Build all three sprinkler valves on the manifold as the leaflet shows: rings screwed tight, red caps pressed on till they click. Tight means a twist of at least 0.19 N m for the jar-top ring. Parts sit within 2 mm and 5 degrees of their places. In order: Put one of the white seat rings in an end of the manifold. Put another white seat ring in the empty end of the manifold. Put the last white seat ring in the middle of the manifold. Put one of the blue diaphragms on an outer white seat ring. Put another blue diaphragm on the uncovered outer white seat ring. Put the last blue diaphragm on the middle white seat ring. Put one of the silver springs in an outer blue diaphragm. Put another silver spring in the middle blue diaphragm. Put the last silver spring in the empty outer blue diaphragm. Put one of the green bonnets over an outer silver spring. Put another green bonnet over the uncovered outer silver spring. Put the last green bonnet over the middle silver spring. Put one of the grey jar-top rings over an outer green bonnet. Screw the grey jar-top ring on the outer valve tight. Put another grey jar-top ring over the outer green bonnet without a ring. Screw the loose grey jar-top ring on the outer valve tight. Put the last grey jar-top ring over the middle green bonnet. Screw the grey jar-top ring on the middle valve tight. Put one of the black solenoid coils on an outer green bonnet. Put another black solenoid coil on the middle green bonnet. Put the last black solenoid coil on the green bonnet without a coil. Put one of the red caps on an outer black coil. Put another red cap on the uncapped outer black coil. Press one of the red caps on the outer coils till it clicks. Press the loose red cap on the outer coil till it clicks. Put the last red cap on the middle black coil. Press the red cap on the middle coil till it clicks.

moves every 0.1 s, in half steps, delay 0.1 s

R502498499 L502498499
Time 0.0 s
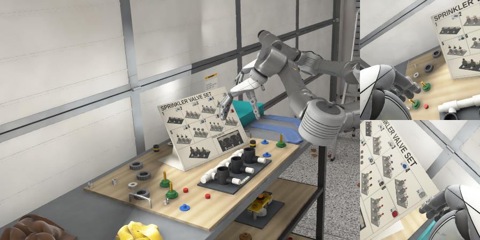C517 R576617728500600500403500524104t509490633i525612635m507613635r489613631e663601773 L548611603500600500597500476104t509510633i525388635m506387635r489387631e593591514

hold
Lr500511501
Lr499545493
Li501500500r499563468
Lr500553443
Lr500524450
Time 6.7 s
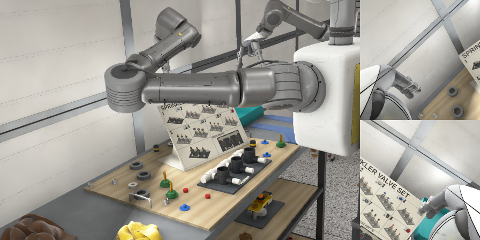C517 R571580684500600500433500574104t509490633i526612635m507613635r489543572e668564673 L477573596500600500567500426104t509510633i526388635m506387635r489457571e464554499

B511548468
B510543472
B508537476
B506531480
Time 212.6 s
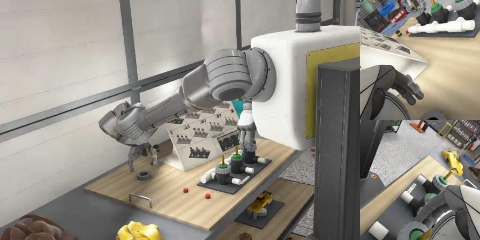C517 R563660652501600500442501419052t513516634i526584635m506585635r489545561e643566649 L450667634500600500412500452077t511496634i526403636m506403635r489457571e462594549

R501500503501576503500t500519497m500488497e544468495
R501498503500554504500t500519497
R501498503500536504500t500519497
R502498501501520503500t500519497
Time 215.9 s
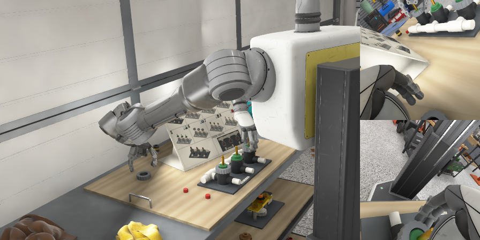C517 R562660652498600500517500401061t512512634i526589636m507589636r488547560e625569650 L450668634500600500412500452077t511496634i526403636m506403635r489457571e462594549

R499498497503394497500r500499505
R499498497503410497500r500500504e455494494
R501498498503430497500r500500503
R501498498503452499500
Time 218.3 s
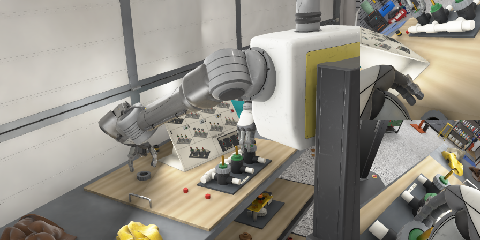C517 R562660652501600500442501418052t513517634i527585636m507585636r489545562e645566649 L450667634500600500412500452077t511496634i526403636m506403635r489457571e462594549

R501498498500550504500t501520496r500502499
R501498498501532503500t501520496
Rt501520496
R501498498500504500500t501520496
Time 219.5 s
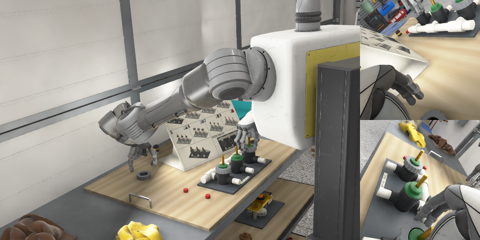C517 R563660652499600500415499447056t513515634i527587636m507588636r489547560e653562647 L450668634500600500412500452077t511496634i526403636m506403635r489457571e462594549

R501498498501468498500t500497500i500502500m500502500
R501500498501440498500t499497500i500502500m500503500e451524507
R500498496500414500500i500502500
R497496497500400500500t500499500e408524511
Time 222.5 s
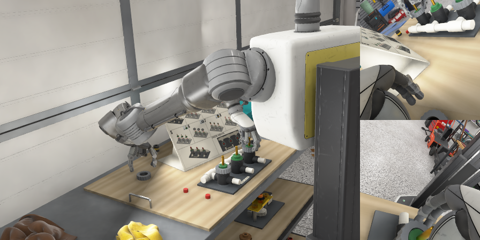C517 R562660652500600500543500410052t513517634i526585635m507585635r489543567e621570649 L450668634500600500412500452077t511496634i526403636m506403635r489457571e462594549

R503498499499600502500t501521497m500490498r500501497
R503498499499600502500t501520497r500501497e580496497
R503500499499600502500t501520497r500501497
R503500499499600502500t501520497r500501498e579480492
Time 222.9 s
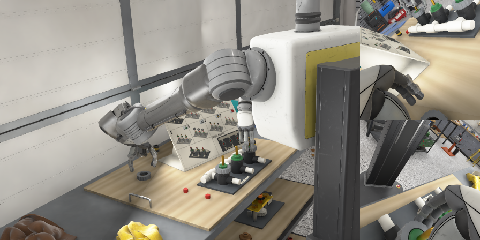C517 R562661652500600500473500404052t513517634i526585635m507585635r489544563e637569649 L450668634500600500412500452077t511496634i526403636m506403635r489457571e462594549

R503500499501598503500t501520496r500501498
R503500499501582503500t501520496r500501499
R503498499501564503500t501520496i498488498r500501499
R501498498501546503500t501520497
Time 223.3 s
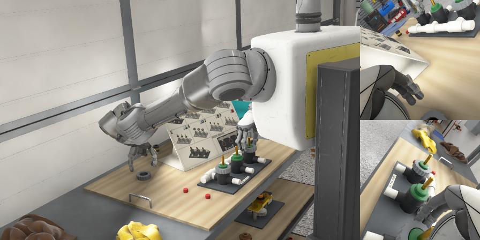C517 R563661652501600500419501442052t513517634i526586635m507586635r489546561e652563648 L450667634500600500412500452077t511496634i526403636m506403635r489457571e462594549

R501498498501530503500t501520497e506482501
R501498498501514503500t501520497
Rt501520497
Rt501520497
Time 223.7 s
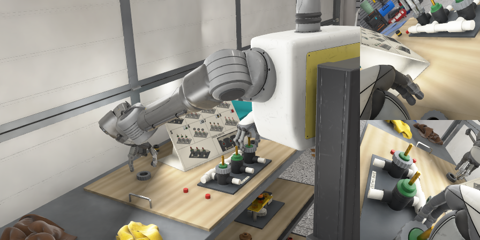C517 R563661652500600500407500463052t513517634i526585635m507585635r489546560e655559647 L450667634500600500412500452077t511496634i526403636m506403635r489457571e462594549

Rt501520497
Rt501515498i499491499m500492498
Rt500505500i500497500m500497500
Rt500499500i500501500m500501500
R501498498500496500500
R501498498500492500500i500501500m500501500
R501500498500482500500t500499500
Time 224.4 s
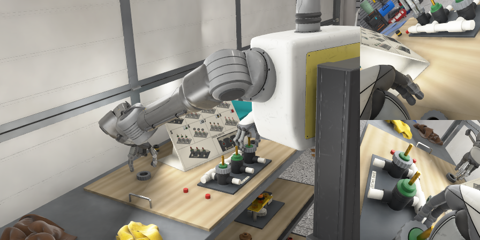C517 R563661652500600500408500461056t513515634i526587635m507587636r489546560e655559647 L450668634500600500412500452077t511496634i526403636m506403635r489457571e462594549

R501500498501466498500t500497500i500502500m500503500
R502500496501436498500
R500498496500408500500i499501500e433540509
R498496495500394500500
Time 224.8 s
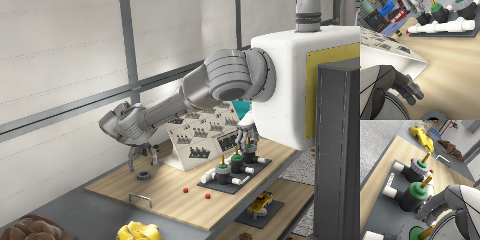C517 R563661652500600501426500433061t512513634i526590635m507590636r489546560e652563648 L450667634500600500412500452077t511496634i526403636m506403635r489457571e462594549

R497496497501390498500m500499500r500499502
R499498497501390498500i500499500r500499506e390520508
R499498497501390498500r500498508
R499496497502390496500r500498507
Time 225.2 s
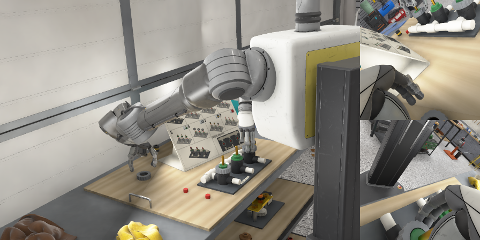C517 R563661652498600500485500401061t512512634i526590635m507590636r489545563e635569649 L450668634500600500412500452077t511496634i526403636m506403635r489457571e462594549

R499498497502394494500r500499505e404500496
R499496497503408497500
R501496498503428497500r500500502
R503498499503450497500
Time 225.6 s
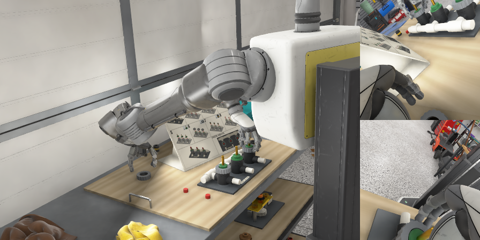C517 R562661652498600499561500420060t512512634i526589635m507589636r489544570e619569649 L450668634500600500412500452077t511496634i526403636m506403635r489457571e462594549

R500498500503468497500
hold
R501500498500496500500
hold
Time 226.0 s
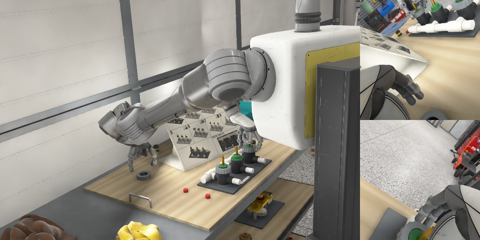C517 R562660652500600500575500434060t512512634i526589635m507589636r489543571e615569649 L450668634500600500412500452077t511496634i526403636m506403635r489457571e462594549

hold
Rt500502500i500498500m500498500
R503498499501504498500t501505500i500495500m500495500
R503498499501514498500i500495500m500494500
R501498498500524500500t501504500i500495500m500494500
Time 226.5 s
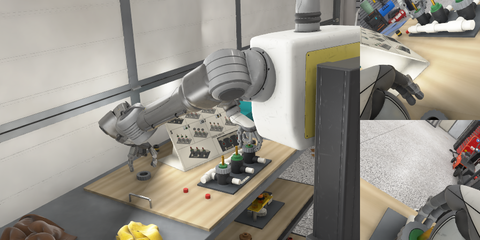C517 R562661652500600500574500432056t513515634i526587635m507587636r489543571e615569649 L450668634500600500412500452077t511496634i526403636m506403635r489457571e462594549

R501498498501542503500t500504500i499498500m500498499
R503498499501562503500t501513498i499495499m500495498r500500497e524500504
R503498499500582500500t501520497i499491499m499491497
R501498498498594499500t501521497i499490499m499490498r500500497
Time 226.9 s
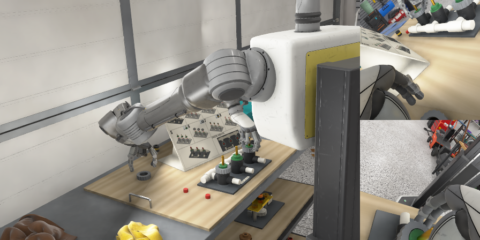C517 R562661652500600501546501411053t513516634i526586635m507586635r489543570e619569649 L450668634500600500412500452077t511496634i526403636m506403635r489457571e462594549

R503498499499600502500t501521497i499489499m500489498r500500497
R503498499499602502500t501521497m500489498r500500497e579496499
R503498499499602502500t501520497i499488499r500500497
R503498499499598502500t501520496r500501497
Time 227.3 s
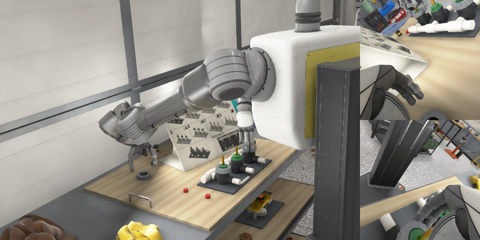C517 R562661652501600500476501403052t513517634i526586635m507585635r489544566e633569649 L450667634500600500412500452077t511496634i526403636m506403635r489457571e462594549

R501498498500584504500t501520496r500501497e570484493
R501498498500566504500t501520496r500501497
R501498498499546502500t501521496
R501498498499530502500t501521496i498489498r500501498
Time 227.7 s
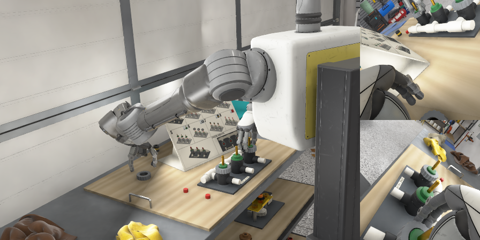C517 R562661652500600500428500430052t513517634i526585636m507585635r489545562e648565648 L450667634500600500412500452077t511496634i526403636m506403635r489457571e462594549

R501498498502516501500t501521496
Rt501521496r500501499
Rt501520497r500501499
Rt501520497
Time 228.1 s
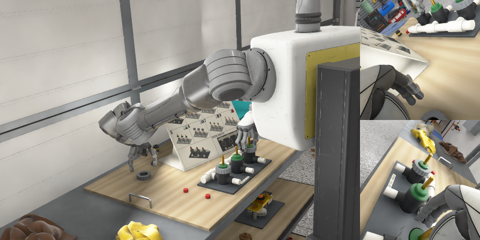C517 R562661652500600500422500438052t513517634i526585635m507585635r489546560e651564648 L450668634500600500412500452077t511496634i526403636m506403635r489457571e462594549

Rt501516498i499492499m500492498
Rt500505500i500497500m500497500
R500498500500498500500t500499500i500501500m500501500r500499501
R500498500500496500500
R501498498500494500500t500499500i500501500m500501500
R501498498500482500500
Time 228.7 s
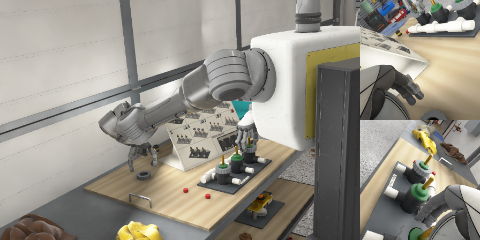C517 R562661652500600500423500436056t513515634i526587635m507587636r489545561e651564648 L450668634500600500412500452077t511496634i526403636m506403635r489457571e462594549

R501498498500464500500t500497500i500502500m500502500
R501498498500434500500m500502500
R500498496501406498500t500498500m500502500e414524509
R500498496501392498500
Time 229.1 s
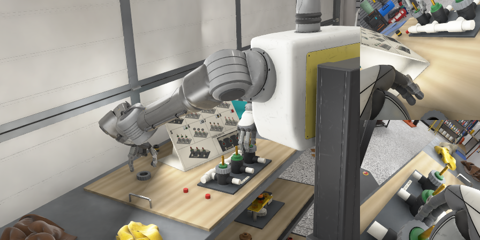C517 R563661652499600500450500414060t512513634i526589635m507589636r489545561e646567648 L450667634500600500412500452077t511496634i526403636m506403635r489457571e462594549

R497498497501388498500i500499500m500500499r500499503e389512505
R499498497501388498500r500499506
R499496497502388496500i499499500m500499500r500498507e399504496
R502498496502388496500t500501500r500499506
